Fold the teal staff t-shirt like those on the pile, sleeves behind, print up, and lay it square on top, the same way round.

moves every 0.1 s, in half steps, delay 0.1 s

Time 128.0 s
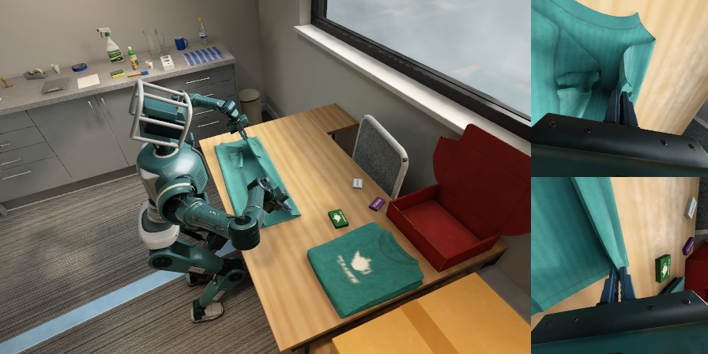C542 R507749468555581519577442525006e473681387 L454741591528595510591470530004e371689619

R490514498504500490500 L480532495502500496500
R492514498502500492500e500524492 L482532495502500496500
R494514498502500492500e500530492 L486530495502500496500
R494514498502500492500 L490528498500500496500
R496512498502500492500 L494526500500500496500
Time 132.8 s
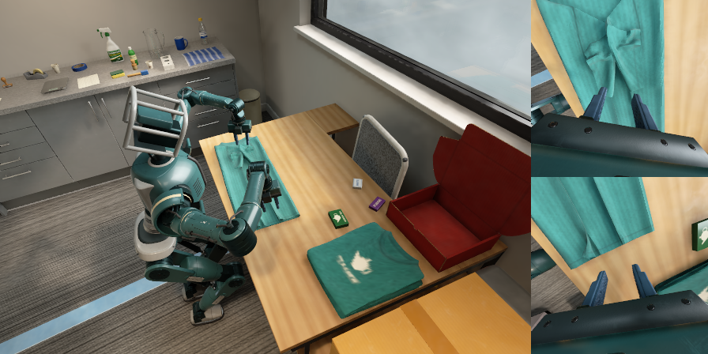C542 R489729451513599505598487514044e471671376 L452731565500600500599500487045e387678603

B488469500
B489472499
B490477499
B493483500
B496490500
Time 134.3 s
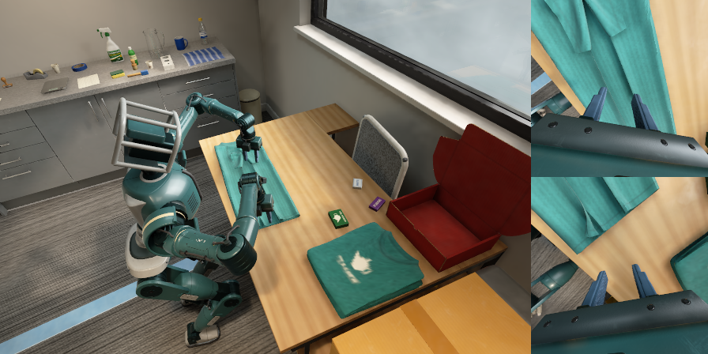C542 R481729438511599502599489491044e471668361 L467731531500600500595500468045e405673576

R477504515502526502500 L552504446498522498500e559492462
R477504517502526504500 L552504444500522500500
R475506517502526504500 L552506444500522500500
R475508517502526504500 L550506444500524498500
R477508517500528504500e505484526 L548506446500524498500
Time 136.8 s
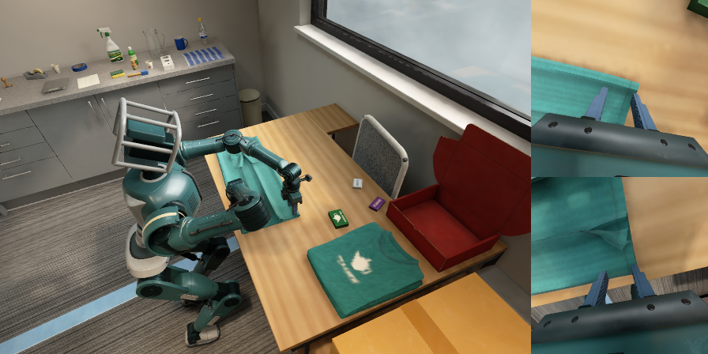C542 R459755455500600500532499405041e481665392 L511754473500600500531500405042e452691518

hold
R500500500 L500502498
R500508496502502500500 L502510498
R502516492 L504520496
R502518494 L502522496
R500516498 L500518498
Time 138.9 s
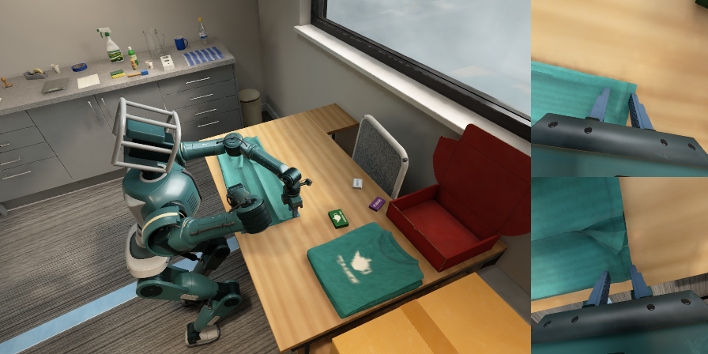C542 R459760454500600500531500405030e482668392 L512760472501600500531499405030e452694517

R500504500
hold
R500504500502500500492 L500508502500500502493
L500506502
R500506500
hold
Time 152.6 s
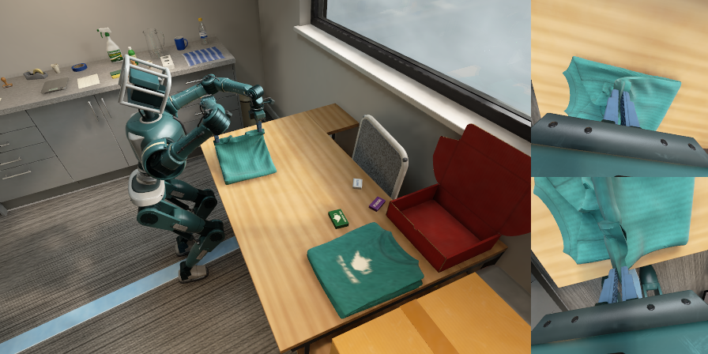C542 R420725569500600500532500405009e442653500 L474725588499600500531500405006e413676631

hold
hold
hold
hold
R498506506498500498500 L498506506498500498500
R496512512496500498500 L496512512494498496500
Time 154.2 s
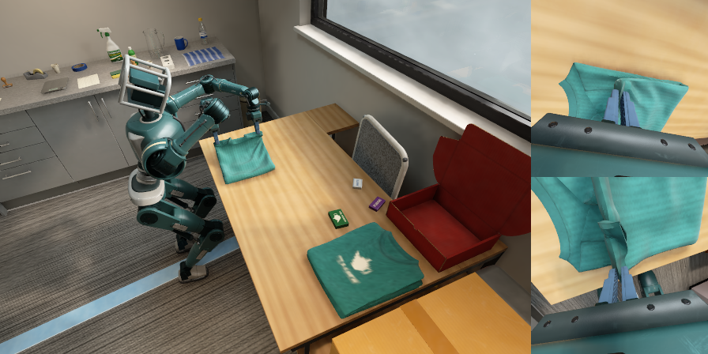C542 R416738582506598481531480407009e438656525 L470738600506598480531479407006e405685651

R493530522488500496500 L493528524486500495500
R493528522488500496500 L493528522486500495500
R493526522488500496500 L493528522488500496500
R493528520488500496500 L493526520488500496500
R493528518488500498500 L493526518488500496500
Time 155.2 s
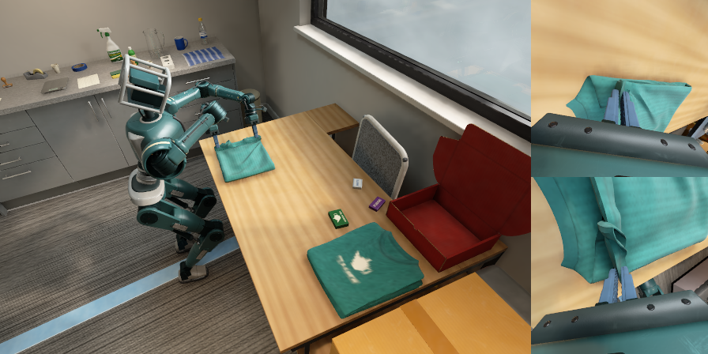C542 R413752592513591460528458414008e430671549 L467752610514589457528455415006e392699666

R498516508492500498500e512564512 L498518510494500498500
R500514508494500498500e514568507 L498514508494500498500
Re508544504 L498508504
L500502502
R500500500
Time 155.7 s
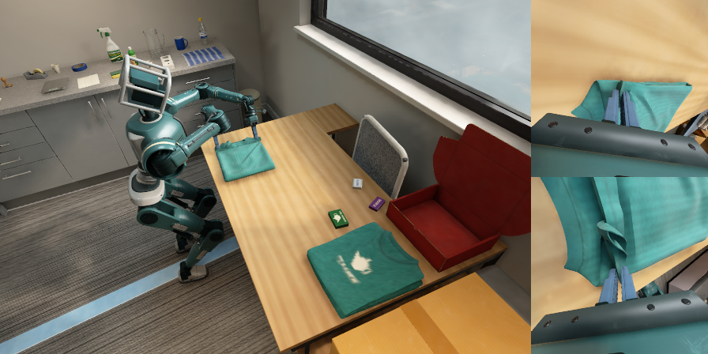C542 R413755594515588456528453416008e432686552 L466755612515587452527450418006e389702668

hold
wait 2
R500498498500500500508 L500498500500500500510
R500496498502500500522 L500496498500500498524
R500494500 L500494500
R500492502502500500516 L500492502500498500515
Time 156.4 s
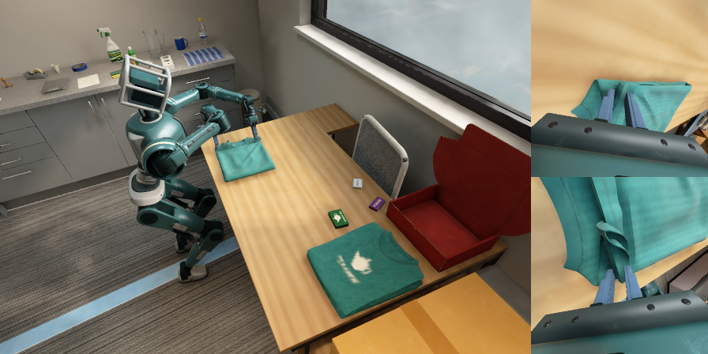C542 R413755594515589457528454416023e433686551 L466755612516587452527450418024e389702668

R498490504504500502500 L500488504504500502500
R498486508506500502500 L498486508508500502500
R498478512510502504500 L496480512512500504500
R495470516516502505504 L495470516516500507504
R495464514520500507500 L496462512522500507500
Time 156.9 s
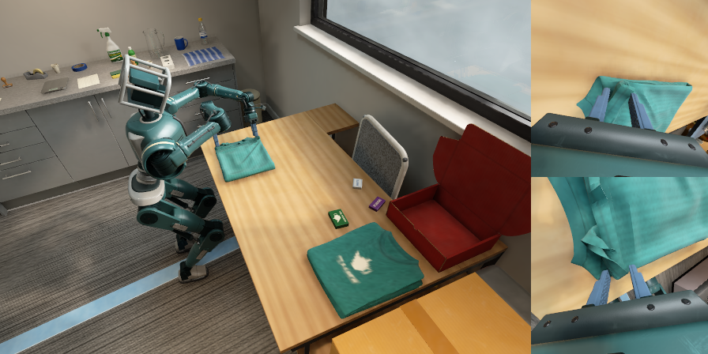C542 R412750596512592462528460413038e434684550 L465750614514590459528456414038e389699668

R496458510522500507500 L496456510524500509500
R498450504522500507500 L498452502526500509500e525448475
R502448496522500507504 L502448494526500509504
R504448488524500509500 L505446486526500509500
R507450482524500509500 L507450480526500509500
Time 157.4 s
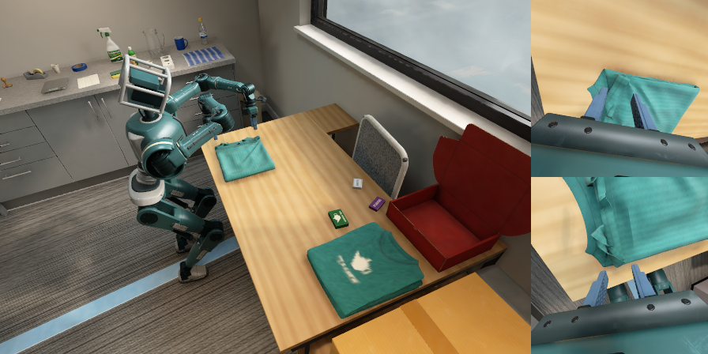C542 R411737597506598483530482406043e439677540 L465737615506598481531480407042e395687663

R509458474520500507500 L507460474522500507500
R509468472516500505500 L509468470518500507500
R509478474512500504500 L509476474514500505500
R509484478508500504500 L507484478510500502500
R504492488 L504492488
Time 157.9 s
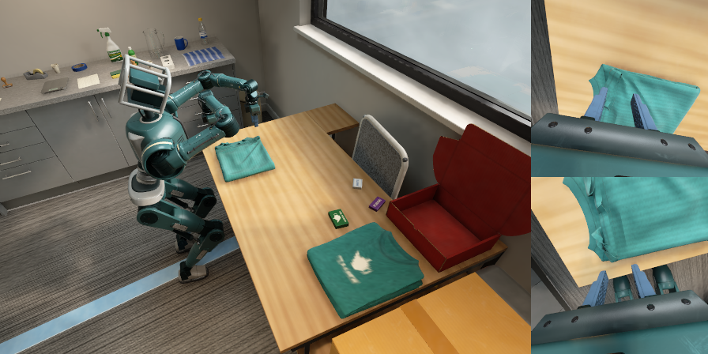C542 R414728590501600499531499405043e447674524 L467728608501600499531499405042e403678650

hold
hold
hold
B500497500
B500493500
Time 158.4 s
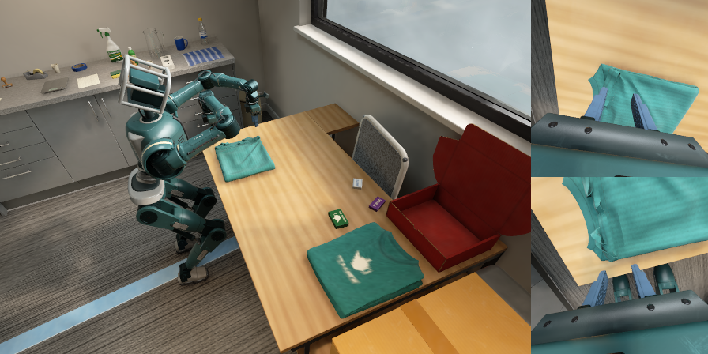C542 R414727589500600500531500405043e448674522 L468727607501600500531500405042e405677648

B500488500
B500484500
B501479500
B501475500
B501472500
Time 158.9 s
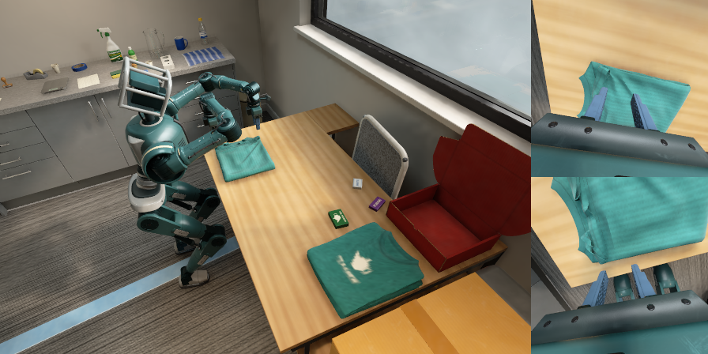C542 R417727581500600500531500405043e450674515 L471727599501600500531500405042e407677642

B500470501
B500467501
B501465500
L500500498 B501464500
B501464500
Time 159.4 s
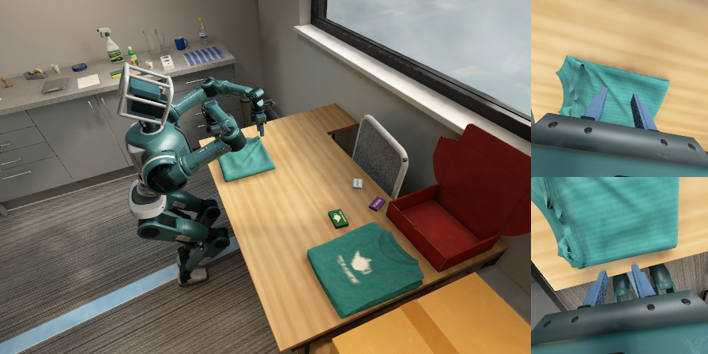C542 R423727564500600500531500405043e456674499 L476727582501600500531500405042e413677625

B501464500
B501465500
B501466501
B500469501
B500472500
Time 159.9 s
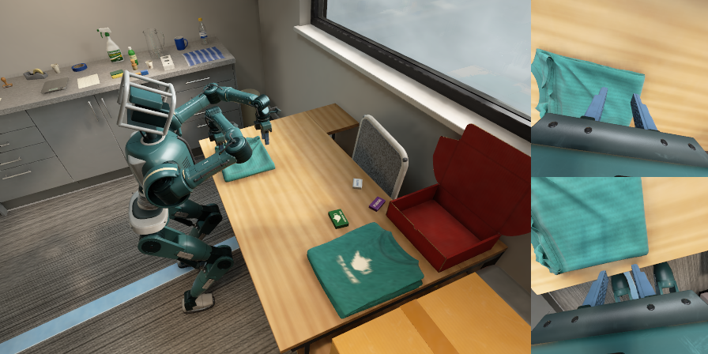C542 R429727546500600500531500405043e463674480 L483727564501600500532500405042e419677606

B501475500
B501478500
B500482500
B500486500
B500491500
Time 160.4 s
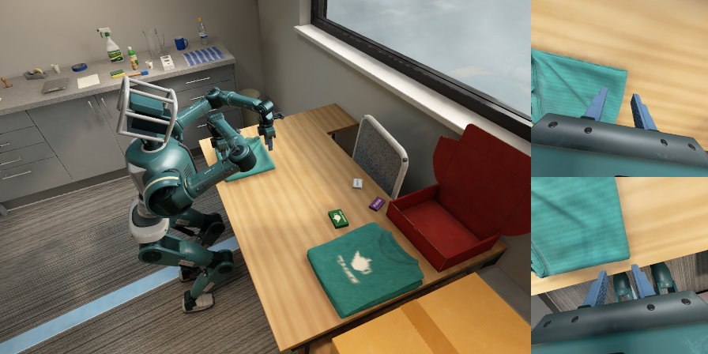C542 R433727534500600500531500405043e467674468 L487727552501600500532500405042e423677594

hold
hold
hold
hold
hold
R500514498502500500503 L498514498502500500503
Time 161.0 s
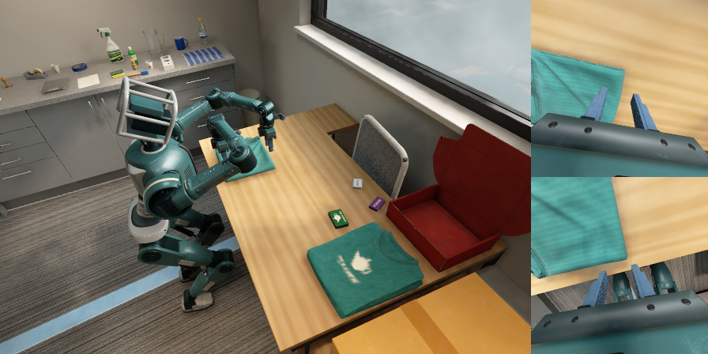C542 R434727533500600500531500405043e468674466 L487727551501600500532500405042e424677592

R502528496506500502500 L496528496506500502500
R504536496508500502500 L496536496508500504500
R504538496508500502500 L496538496508500502500
R502540496510500502500 L494540494510500502500
R502540496510500504500 L494542494510500504500
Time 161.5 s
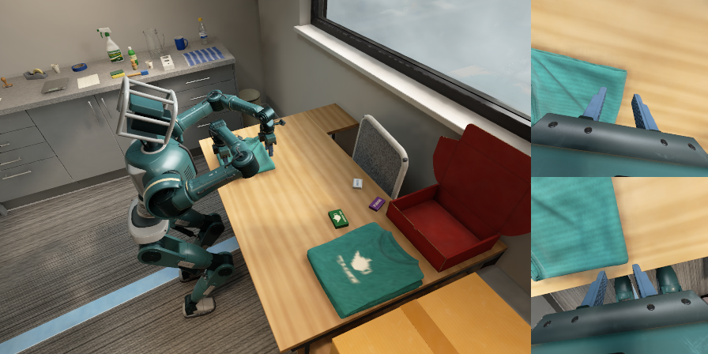C542 R434735532499600505531505405046e470678463 L486734550499600505532505405045e426679591

R502540496510500504500 L496542494510500504500
R502540496512500502503 L496540498510500504503
R502538498512500502500 L496538498512502504500
R502534500510500504500 L496534498512500502500
R500532500508500504500 L498532500508500502500
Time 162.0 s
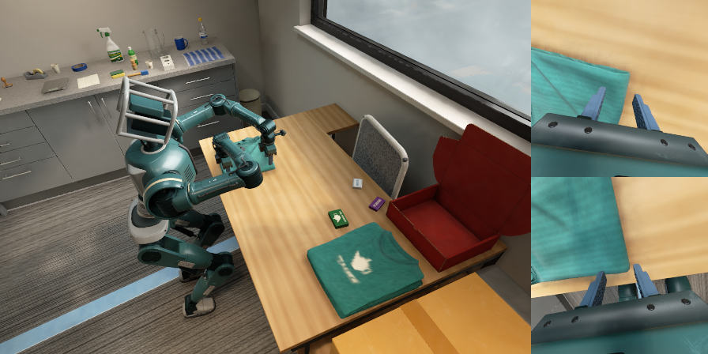C542 R435746531496599515531516406049e473686457 L485746549495599515531516406048e429683586

R500528500506500502500 L500530502504500502500
R500526500 L500526502
R500524500502500500500 L500522500502500500500
R498522500 L498520500
R500518500 L500520500
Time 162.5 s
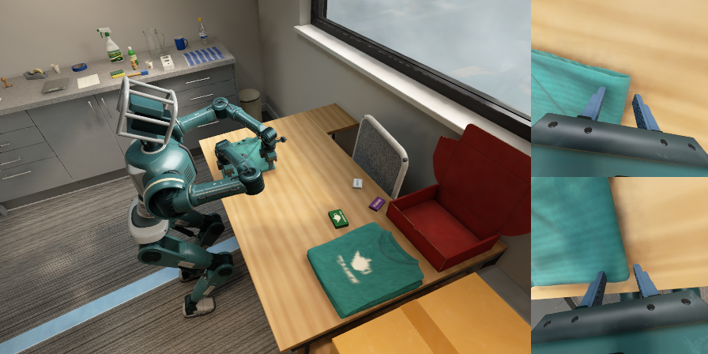C542 R435754531493598520530521407049e474692454 L485754549493598520531521407048e431687584

R500514502 L500516500
R500512502 L500512500
R500510500 L500510500
R500508500 L500508502
hold
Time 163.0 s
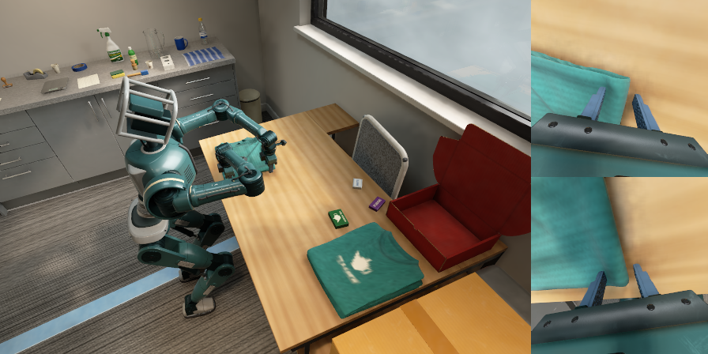C542 R435758531493598520530521407049e474694455 L485758549493598520531521407048e431689584

hold
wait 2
R498500502500500500496 L500500502500500500496
R498500504500500500492 L498500504498500500492
R498500506 L498500504
hold
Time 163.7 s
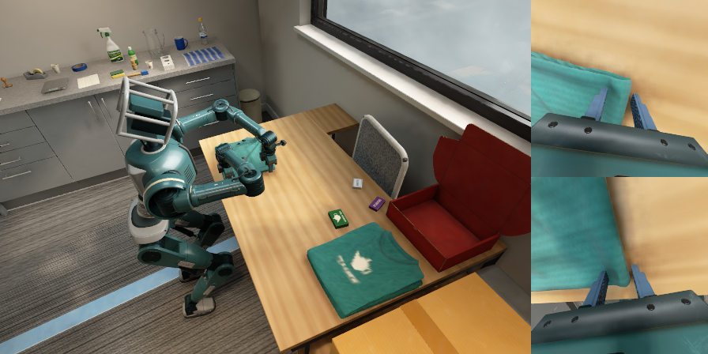C542 R435758532493598520530521407041e474694455 L484758550493598520531521407040e431689585

R500500502 L500500502
R500500500500500498496 L500500502500500500496
R500500500
hold
R502500502500500500495 L500500500500500500495
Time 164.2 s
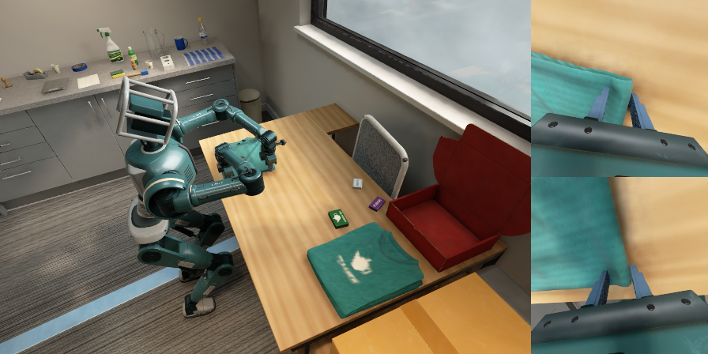C542 R434758532494598520531521407037e474694456 L484758550493598519531520407037e431689585

R500500500
hold
hold
R502500500500500500496 L500500500500500500496
L500500498
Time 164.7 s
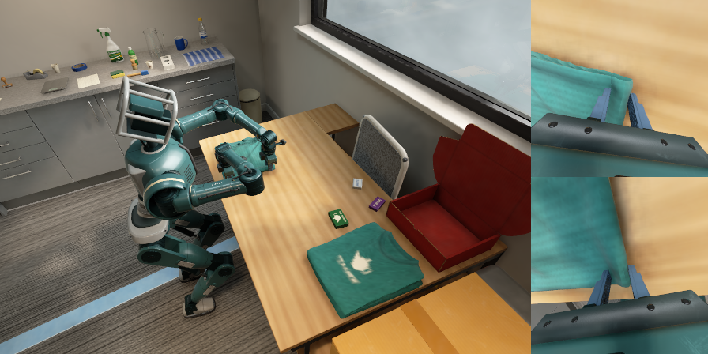C542 R434758532494598520531521407032e474694456 L484758550493598519531520407032e431689585

R500500498
R500500498500500500495 L500500498500500500495
hold
R500500498
L502500498
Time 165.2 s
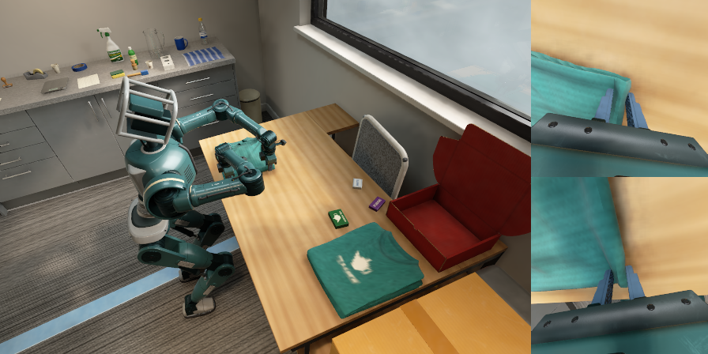C542 R434758532494598520531521407023e474694456 L484758550493598519531520407023e431689585

R500500500500500500496 L502500498500500500496
R500500500
R500500498500500500496 L500500498500500500495
hold
R502498496500500500495 L500498498500500500496
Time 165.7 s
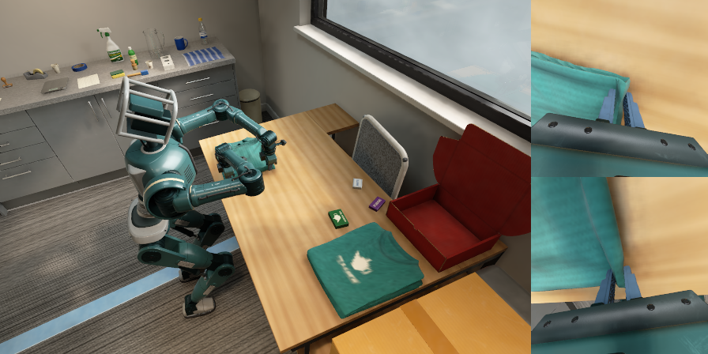C542 R435758532494598520531521407017e474694455 L485758549493598519531520407016e431689585

L502498496
R500500496
hold
hold
R500500500498500500494 L500500500500500500494
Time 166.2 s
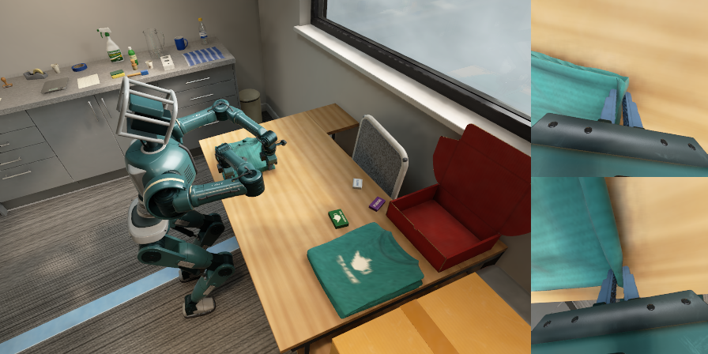C542 R435757531494598520531521407013e474694455 L485757549493598519531521407013e431689584

R500500500498500500494 L500500500500500500494
hold
hold
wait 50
R500490502502500502500 L500490500502502500500
R500478502 L500478502
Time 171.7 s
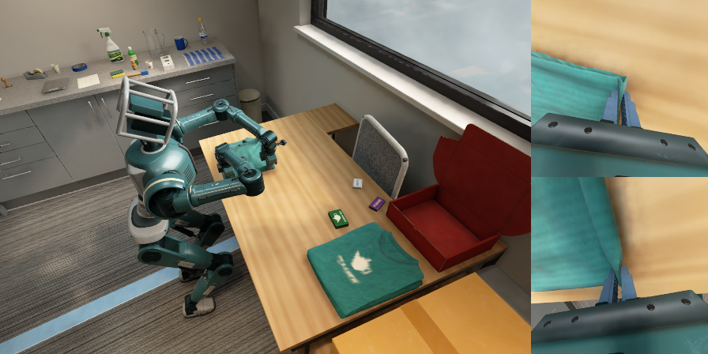C542 R435757531494598520530521407008e474693455 L485757549493598520530521407009e431689584

R500470504504498502500 L500470504502500502500
R500466506 L498466506
R500464504502500502500 L498464504502500500500
R500460504 L500462504504500500500
R500458504502500500500 L500458504
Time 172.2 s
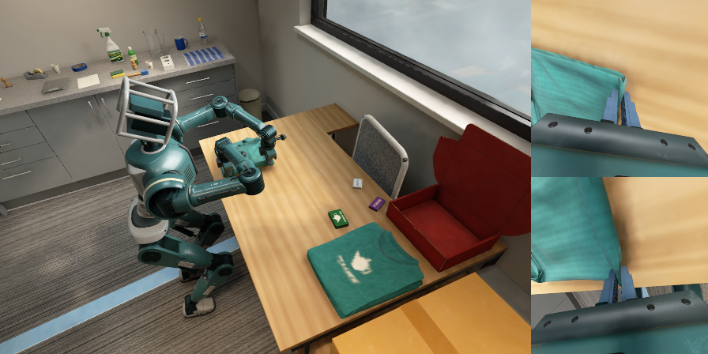C542 R434748532492597522531524408008e474690454 L484748550493597522530523407008e431685584

R500456504 L500456502
R500454502 L500454502
R500454500 L500452500e494472496
R500452498498500500500 L500452500e494470494
R502452498 L500452502498498500500
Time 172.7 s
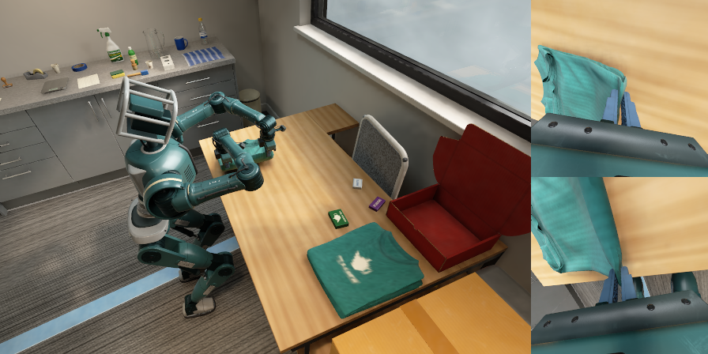C542 R434736532492597523531524408008e474684453 L484736550493597523530524408008e429678584

R502450500498498500500 L500452502496498500500
R502452498496496500500 L500452502496498500500
R502452498494498498500 L500452502496498498500
R502452498494498498500 L500452502494496498500
R500454498494496498500 L500452504494496498500
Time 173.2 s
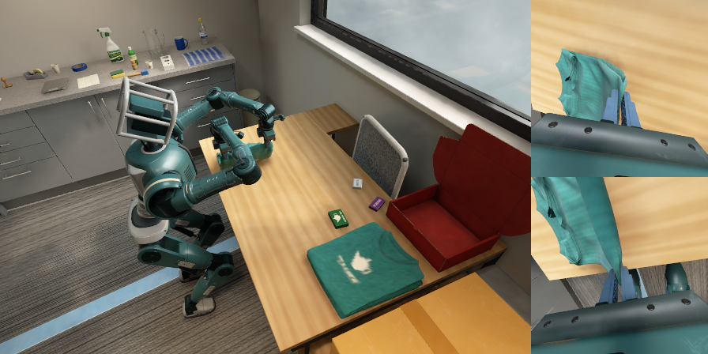C542 R435722532493598519533520408008e472677454 L484722551493598519532520407008e427672584

R502456498494496498500 L500456504494498498500
R502458498494498498500 L498458504494498498500
R502462498494498498500 L500460504494496498500
R502464498494496498500 L500462502494496498500
R502466496492496498500 L500466502494498498500
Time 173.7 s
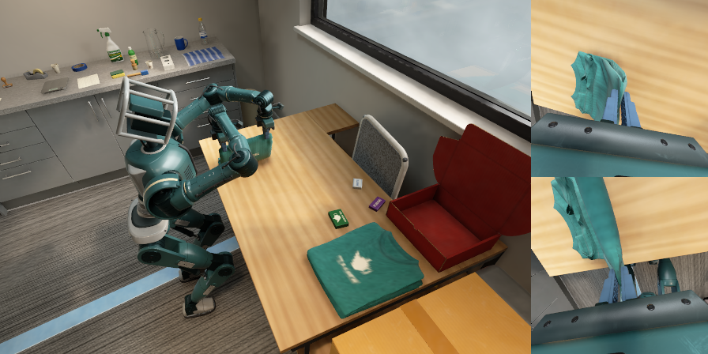C542 R435710531494599513536514408008e469670456 L484710552495599513535514407008e425668585

R500468496492498498500 L500470502494498498500
R500474498494498498500 L500474502494498498500
R500484500 L500484502496498498500
hold
L500500500
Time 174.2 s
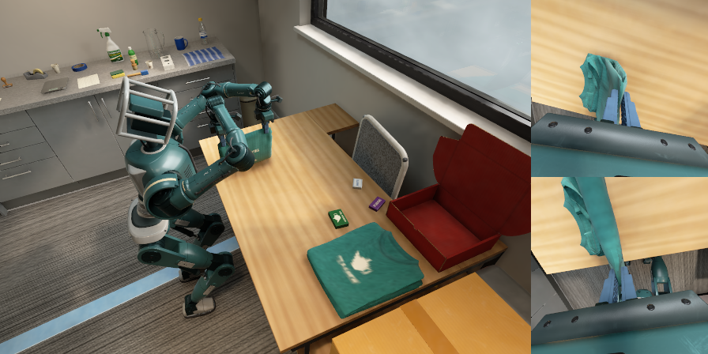C542 R436703531496600508538509408008e467666459 L484704552497600508537509408008e423666585

hold
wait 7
R502486496498498498500 L500486500496496500500
R504472492494496496500 L498470502494492498500
R504466490492494496500 L498462504494492498500e488474498
R504462490492492496500 L498460504494492498500e484466493
